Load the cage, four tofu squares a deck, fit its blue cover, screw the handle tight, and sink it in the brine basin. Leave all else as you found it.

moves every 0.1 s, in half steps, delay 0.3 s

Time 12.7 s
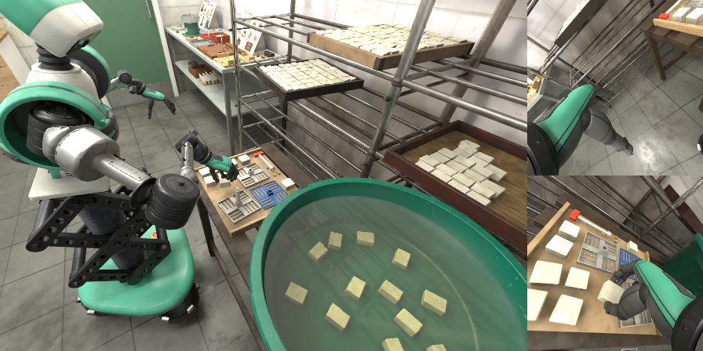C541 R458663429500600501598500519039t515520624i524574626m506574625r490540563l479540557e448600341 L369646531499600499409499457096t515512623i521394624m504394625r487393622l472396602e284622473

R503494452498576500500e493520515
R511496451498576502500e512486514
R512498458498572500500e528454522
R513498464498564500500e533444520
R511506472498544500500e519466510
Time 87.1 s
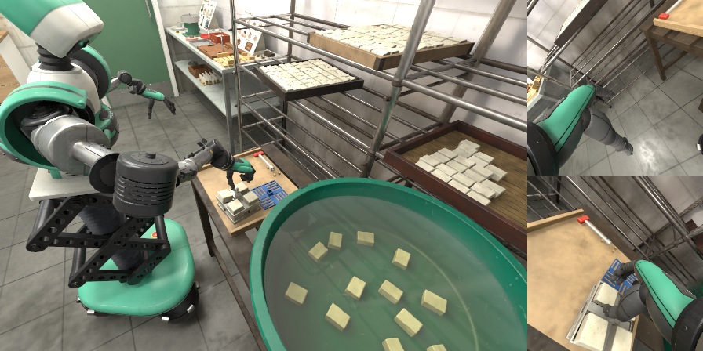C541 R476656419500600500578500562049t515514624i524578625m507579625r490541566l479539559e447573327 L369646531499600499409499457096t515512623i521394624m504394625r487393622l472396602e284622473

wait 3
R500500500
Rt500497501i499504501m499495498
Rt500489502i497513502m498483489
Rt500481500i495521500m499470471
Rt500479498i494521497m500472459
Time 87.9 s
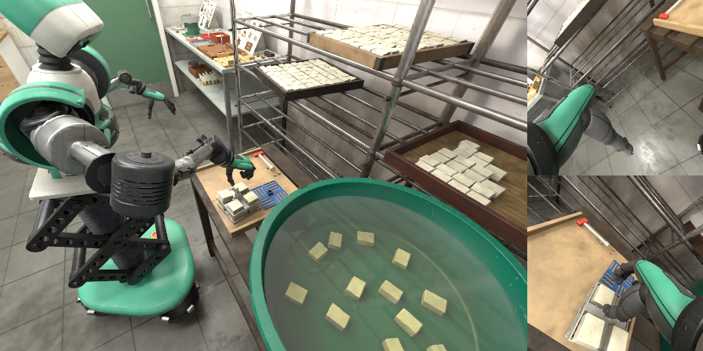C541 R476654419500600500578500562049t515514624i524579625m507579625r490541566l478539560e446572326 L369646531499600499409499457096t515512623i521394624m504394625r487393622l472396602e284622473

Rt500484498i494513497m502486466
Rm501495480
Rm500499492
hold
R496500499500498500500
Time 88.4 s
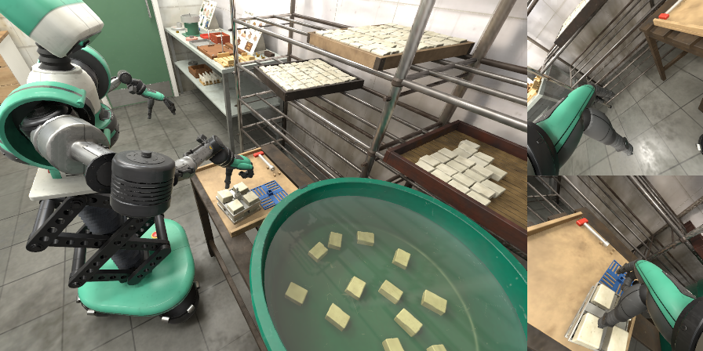C541 R476654419500600500578500562071t515489623i516605624m506545580r490541566l478539560e446572326 L369646531499600499409499457096t515512623i521394624m504394625r487393622l472396602e284622473

R483498495505488497500
R464496487510474492500
R447494480512462488500
R439496476515456487500
R447504480514460488500
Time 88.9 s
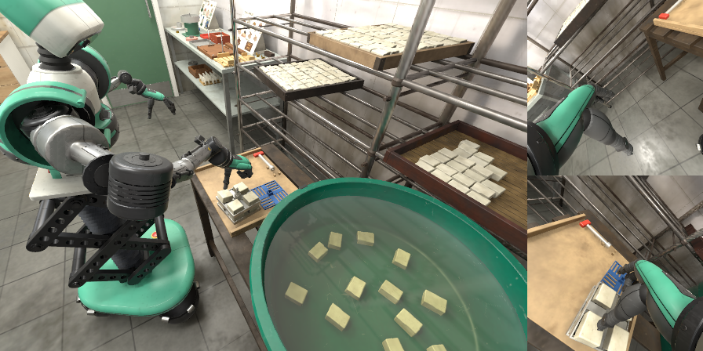C541 R474653419501600502575498566072t515488623i515605624m506544575r490541566l478539560e445572324 L369646531499600499409499457096t515512623i521394624m504394625r487393622l472396602e284622473

R460516486512468490500
R479528494507482495500
R492534499
R504530503
R505522505
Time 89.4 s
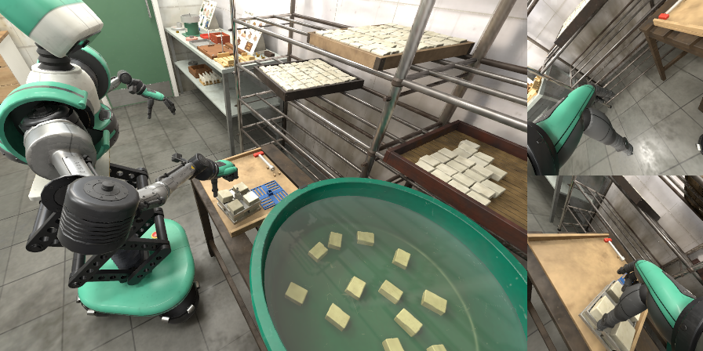C541 R462655415509599515549483585072t515488623i515605624m506544575r490541566l478539560e434575311 L369646531499600499409499457096t515512623i521394624m504394625r487393622l472396602e284622473

R507510505
R507504505
R509500508
R509500508
hold
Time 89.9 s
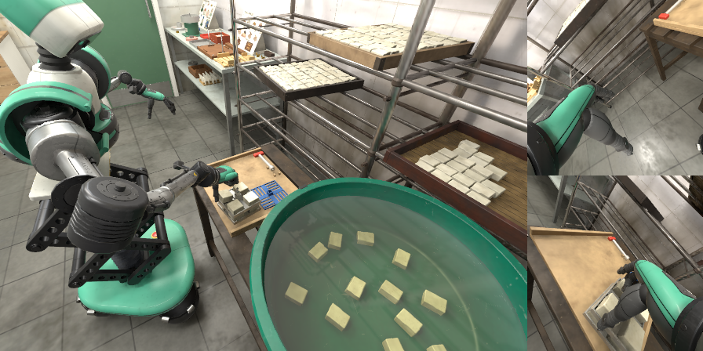C541 R463660415509598515549483586072t515488623i515605624m506544575r490541566l478539560e436577313 L369646531499600499409499457096t515512623i521394624m504394625r487393622l472396602e284622473

R502496500
R495488495
R491478492
R493466495
R498456500
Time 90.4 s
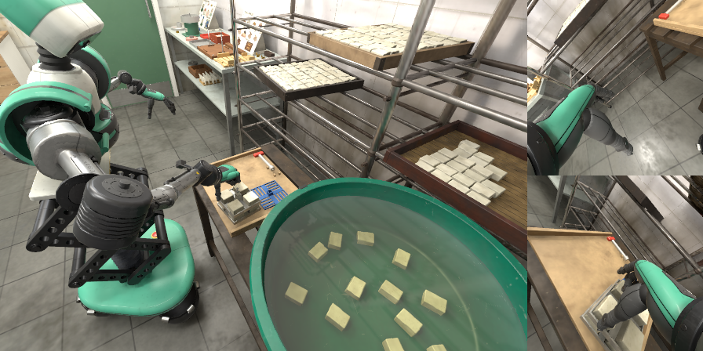C541 R464660416509598515549483586072t515488623i515605624m506544575r490541566l478539560e437577314 L369646531499600499409499457096t515512623i521394624m504394625r487393622l472396602e284622473

R502458502
R502466502
R502482500
hold
hold
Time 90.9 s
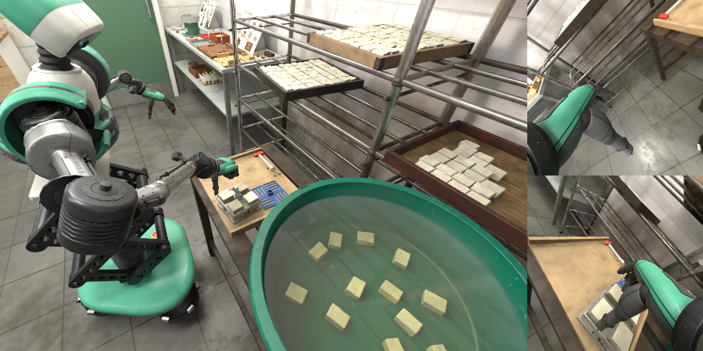C541 R463651416509598515549482586072t515488623i515605624m506544575r490541566l478539560e434575311 L369646531499600499409499457096t515512623i521394624m504394625r487393622l472396602e284622473

R516502503498506502500t500507502i500498501
R533508506497512504500t500513502i500492502
R561514514495522505500t500515501i500489501
R582520518493528507500t500511500i500488501
R602522521490536508500t500508499i500489499
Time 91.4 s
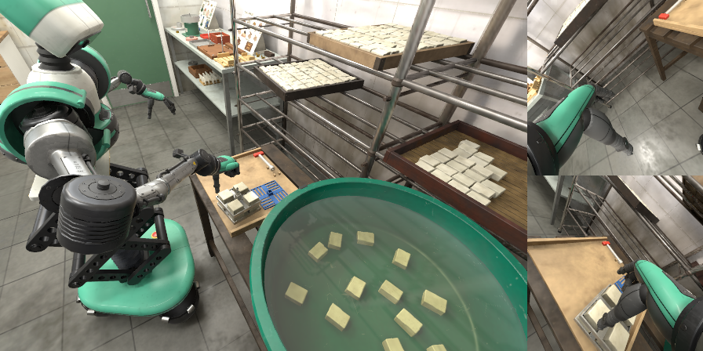C541 R465650416508599514551484584068t515491624i515604624m506544575r490541566l478539560e434574311 L369646531499600499409499457096t515512623i521394624m504394625r487393622l472396602e284622473

R610524521490540508500t500511500i500489500
R612524523490544508500t500513500i500489500
R604526520490544508500t500512500i500487500
R586534516493534507500t500499500i500498500m500500499
R565544512495522503500t500500499i500498500m500500498r500500498l500501498
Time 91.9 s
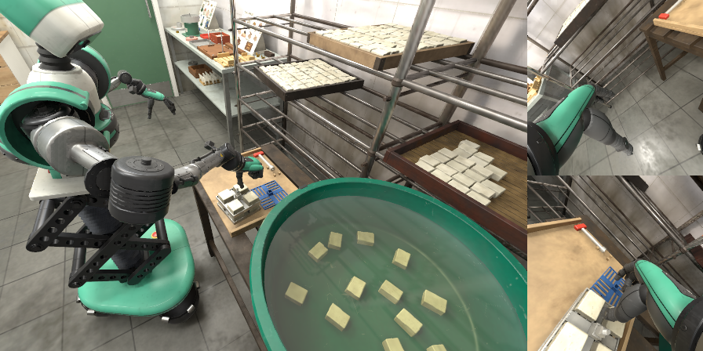C541 R488656420504600505573493568038t515511625i515584625m506544575r490541566l478539560e445574324 L369646531499600499409499457096t515512623i521394624m504394625r487393622l472396602e284622473

R539544507t500501500i500496500m501500500r500499500l501500500
R518536501t500504500i500495500
R504522499t500504500i500496500m500500501r500500501l500500501
Ri500497500m499500500
R500500500498500500500t500503500i500497500m500500498r500501498l500501498
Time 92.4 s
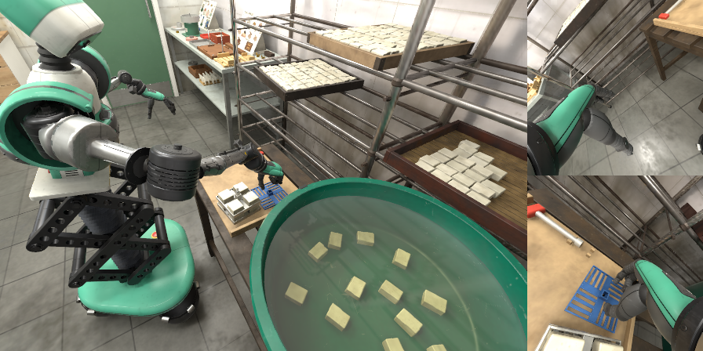C541 R504665424500600500586500551027t515517624i515575625m506544574r490540565l479539559e453578341 L369646531499600499409499457096t515512623i521394624m504394625r487393622l472396602e284622473

Rt500501500i500499500m500500499r499500500l501500500
R500500500500500500500i500501500m500500501r500500501
R498508500l500500501
R498518500m500500501
R498528500
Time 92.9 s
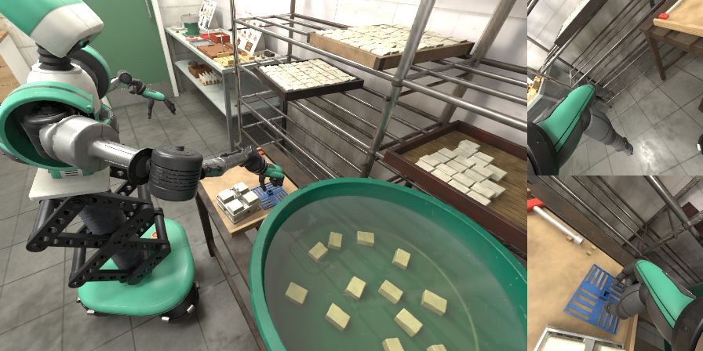C541 R505667424500600500586500551021t515521624i515571626m506544573r490540565l479539559e454580342 L369646531499600499409499457096t515512623i521394624m504394625r487393622l472396602e284622473

R500530500e504510513
R498524502
hold
R498504500
hold
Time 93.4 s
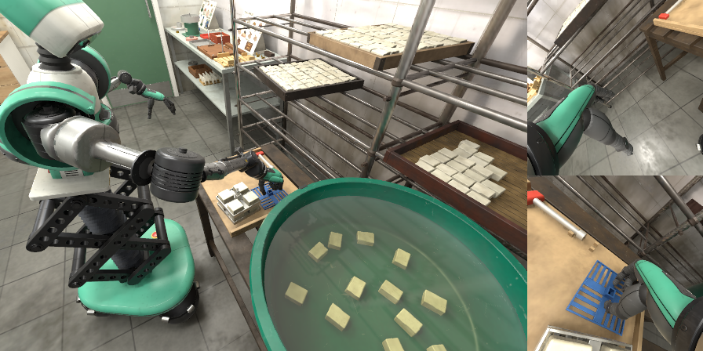C541 R504673424500600500586500551022t515521624i515573626m506543574r490540566l479539560e454582343 L369646531499600499409499457096t515512623i521394624m504394625r487393622l472396602e284622473

Rt500505500i500495500
hold
Ri500495500
Rt500504500i500495500
Rt500504500i500495500
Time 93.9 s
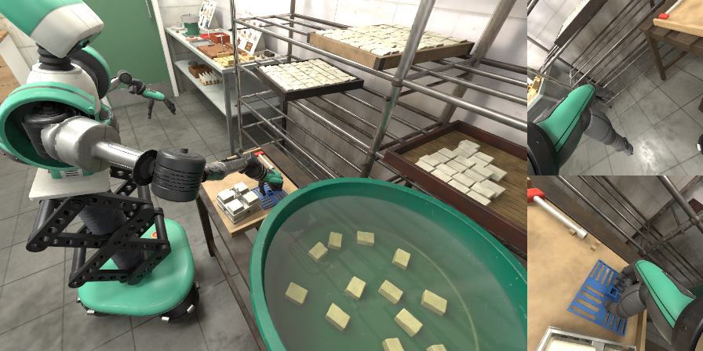C541 R504674424500600500586500551019t515523624i515570626m506543574r490540566l479539560e454582344 L369646531499600499409499457096t515512623i521394624m504394625r487393622l472396602e284622473

Rt500504500i500494500
Rt499504500i500494500
Rt499504500i500494500
Rt499500500i500498499
Rt501506498i501492497m500500499r500500499l500500499
